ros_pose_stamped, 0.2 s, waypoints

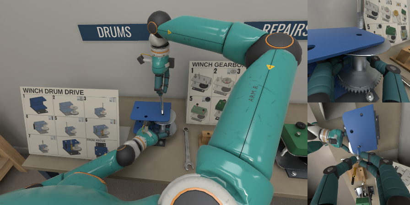R 503 -239 255, -1 0 -100, 92 -39 -1, 5, tips 0 -13 145, 12 11 146, -12 8 146. L 500 -239 74, 73 -66 -19, -68 -74 -2, 33, tips 0 26 146, 12 -25 146, -12 -24 145. Base. Camera -11 -182 648, 75 -4 -66, -10 -99 -6
right_pose: {position: {x: 0.5028, y: -0.2390, z: 0.2555}, orientation: {x: -0.835, y: -0.550, z: 0.004, w: 0.005}}
right_gripper: {position: 0.0049}
right_thumb: {thumb_x: 0.0000, thumb_y: -0.0128, thumb_z: 0.1452}
right_index: {index_x: 0.0115, index_y: 0.0107, index_z: 0.1463}
right_middle: {middle_x: -0.0115, middle_y: 0.0078, middle_z: 0.1465}
left_pose: {position: {x: 0.4998, y: -0.2392, z: 0.0735}, orientation: {x: 0.717, y: -0.285, z: 0.595, w: 0.224}}
left_gripper: {position: 0.0333}
left_thumb: {thumb_x: 0.0000, thumb_y: 0.0257, thumb_z: 0.1458}
left_index: {index_x: 0.0115, index_y: -0.0252, index_z: 0.1463}
left_middle: {middle_x: -0.0115, middle_y: -0.0244, middle_z: 0.1454}
base: {forward: 0.0000, left: 0.0000, turn_left: 0.000}

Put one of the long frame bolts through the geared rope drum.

right_pose: {position: {x: 0.5066, y: -0.2414, z: 0.2435}, orientation: {x: -0.835, y: -0.550, z: 0.004, w: 0.005}}
right_gripper: {position: 0.0000}
right_thumb: {thumb_x: 0.0000, thumb_y: 0.0058, thumb_z: 0.1365}
right_index: {index_x: 0.0115, index_y: -0.0040, index_z: 0.1395}
right_middle: {middle_x: -0.0115, middle_y: -0.0071, middle_z: 0.1396}
left_pose: {position: {x: 0.4998, y: -0.2386, z: 0.0753}, orientation: {x: 0.714, y: -0.286, z: 0.597, w: 0.231}}
left_gripper: {position: 0.0172}
left_thumb: {thumb_x: 0.0000, thumb_y: 0.0066, thumb_z: 0.1397}
left_index: {index_x: 0.0115, index_y: -0.0111, index_z: 0.1424}
left_middle: {middle_x: -0.0115, middle_y: -0.0104, middle_z: 0.1414}
base: {forward: 0.0007, left: 0.0001, turn_left: 0.001}
